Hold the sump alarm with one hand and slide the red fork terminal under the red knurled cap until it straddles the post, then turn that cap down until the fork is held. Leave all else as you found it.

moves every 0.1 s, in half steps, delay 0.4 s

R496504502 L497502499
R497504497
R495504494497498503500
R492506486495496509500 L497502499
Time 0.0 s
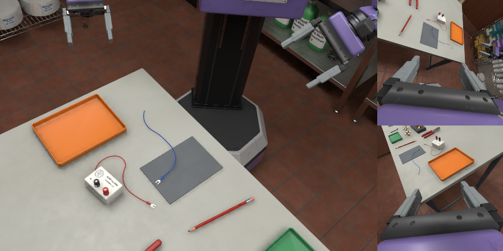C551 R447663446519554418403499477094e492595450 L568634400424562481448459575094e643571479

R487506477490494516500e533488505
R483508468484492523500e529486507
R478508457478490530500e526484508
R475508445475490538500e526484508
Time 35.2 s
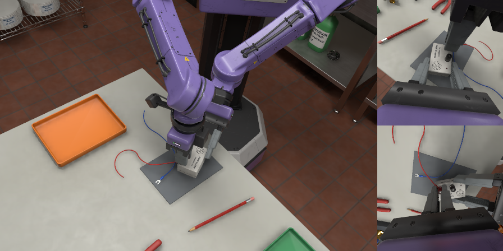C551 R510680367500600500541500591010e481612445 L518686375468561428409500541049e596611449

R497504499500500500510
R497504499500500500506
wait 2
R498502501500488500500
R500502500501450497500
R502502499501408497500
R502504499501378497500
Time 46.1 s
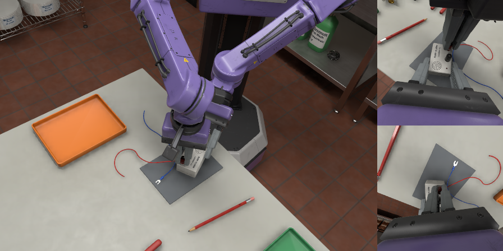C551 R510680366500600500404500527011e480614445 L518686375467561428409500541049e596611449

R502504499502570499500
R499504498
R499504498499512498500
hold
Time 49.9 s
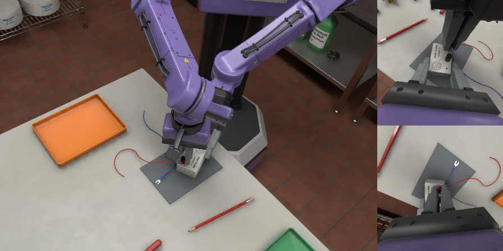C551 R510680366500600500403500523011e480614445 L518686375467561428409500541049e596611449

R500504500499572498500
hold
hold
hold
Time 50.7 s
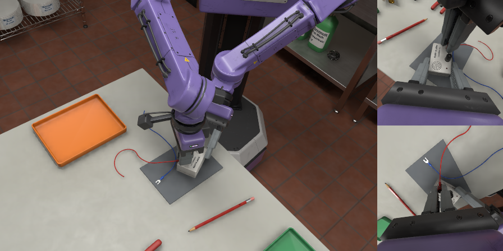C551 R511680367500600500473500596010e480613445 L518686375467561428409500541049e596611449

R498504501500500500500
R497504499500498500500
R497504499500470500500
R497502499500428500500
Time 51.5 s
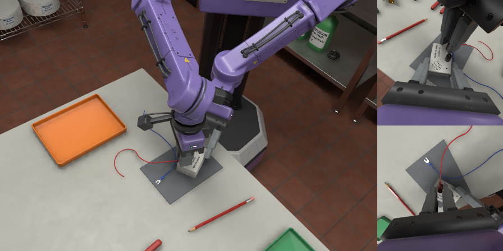C551 R511680367500600500468500595016e480613445 L518686375467561428409500541049e596611449

R497504499498360501500
R497504499499360498500
R497504499499360498500
R497504499499360498500
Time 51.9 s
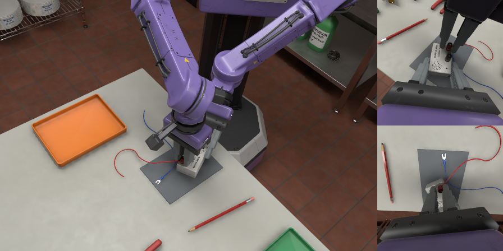C551 R511680367501600500415500553016e480614445 L518686375467561428409500541049e596611449

R498502501500388500500
R498504501500430500500
hold
R497504499500490500484
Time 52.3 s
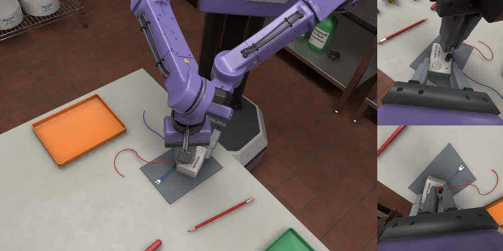C551 R511680367501600501402501480016e480614445 L518686375467561428409500541049e596611449

hold
hold
hold
hold
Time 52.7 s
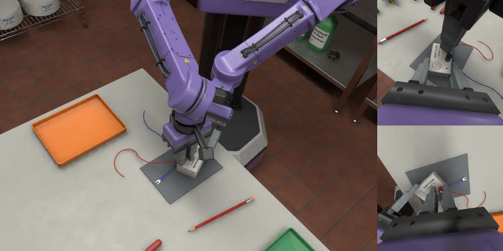C551 R511680367500600500417500444014e479614445 L518686375467561428409500541049e596611449

R500504500499530498500
R500504500500572500500
R500502500500612500500e523490496
R501504502502632499500
R501504502502640499500
R501504502502642499500
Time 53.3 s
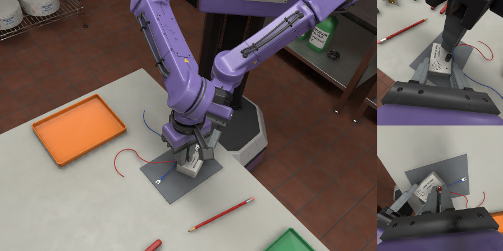C551 R511680366500600500417500445010e479614445 L518686375467561428409500541049e596611449

R503504501502644499500
R503504501502644499500
R502504499500644500500
R500504500500642500500
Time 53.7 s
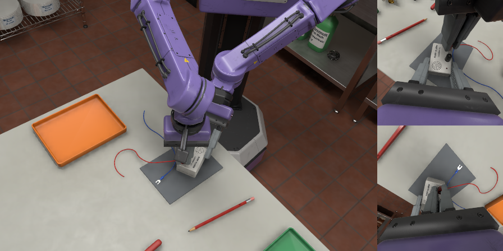C551 R510680366500600500400500504011e480614445 L518686375467561428409500541049e596611449

R499502498500614500500
R499502498499572498500
hold
hold
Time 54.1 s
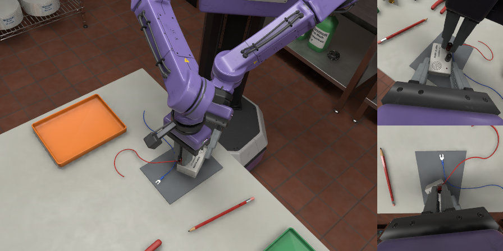C551 R511680367500600501431500572011e480614445 L518686375468561428409500541049e596611449

R497502499500504500500
hold
R497502499500502500510
R497502499500500500506
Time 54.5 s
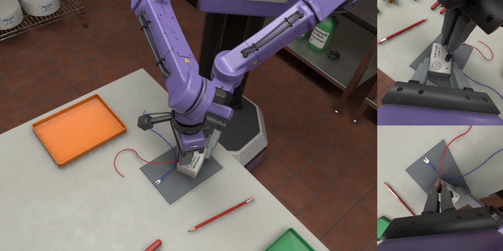C551 R511680367500600500473500596010e480614445 L518686375468561428409500541049e596611449

hold
R498504501500470500500
R498504501500428500500
R498504501500390500500
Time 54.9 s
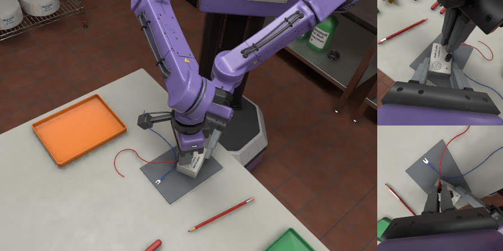C551 R511680367500600500475500597018e480613445 L518686375467561428409500541049e596611449

R498504501500370500500e523492496
R497504499499362498500
R497504499499360498500
R497502499499358498500
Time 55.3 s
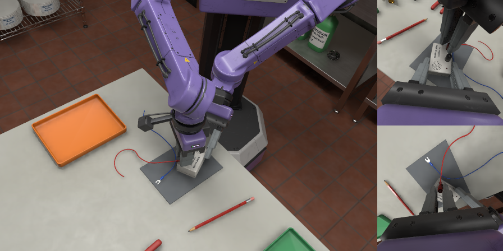C551 R511680367500600500463500593016e480613445 L518686375467561428409500541049e596611449

R497504499500358500500
R497504499500358500500
R497504499500360500500
R498502501500390500500
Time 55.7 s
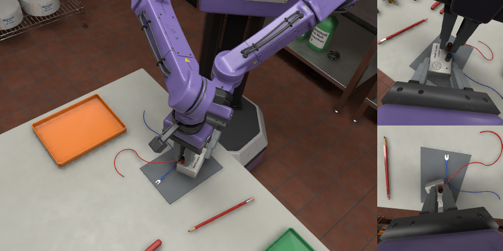C551 R511680367500600500411500545016e480613445 L518686375467561428409500541049e596611449

R498502501499432498500
hold
R497504499500490500484
hold
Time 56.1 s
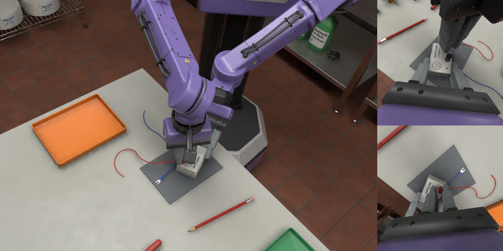C551 R511680366500600500405500470016e480614445 L518686375467561428409500541049e596611449

hold
hold
hold
R501504502502530499500
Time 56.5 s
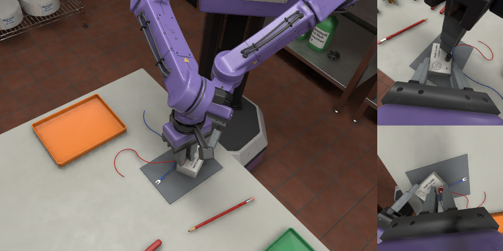C551 R511680366500600500418500443013e479614445 L518686375467561428409500541049e596611449

R501504502502572499500
R501504502502612499500
R501504502502634499500
R501504502502640499500
R501504502502642499500
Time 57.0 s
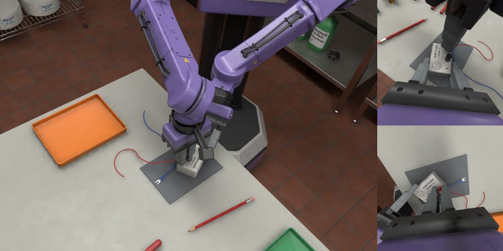C551 R511680366500600500417500445010e480614445 L518686375467561428409500541049e596611449

R503504501500644500500
R503504501500644500500
R502504499500644500500e525488497
R502504499500644500500
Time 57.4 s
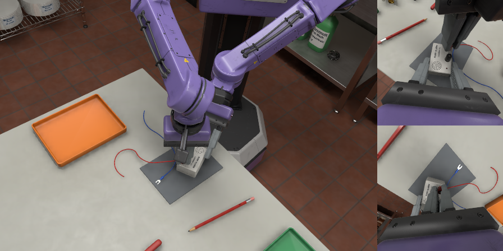C551 R510680366500600500400500504011e480614445 L518686375467561428409500541049e596611449

R500504500500614500500
R499504498500572500500
hold
hold
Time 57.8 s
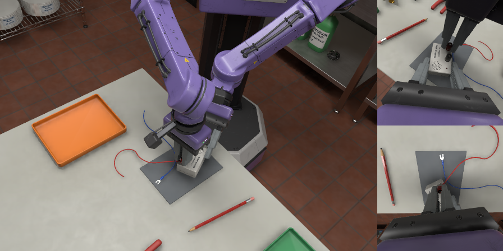C551 R511680367500600500431500572011e480614445 L518686375468561428409500541049e596611449

hold
hold
R499504498499502498510
R497504499499502498506
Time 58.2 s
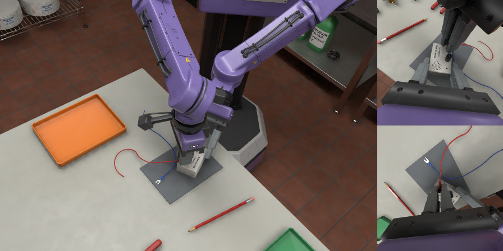C551 R511680367500600500473500596010e481613445 L518686375467561428409500541049e596611449

hold
hold
hold
R493502499500508500500
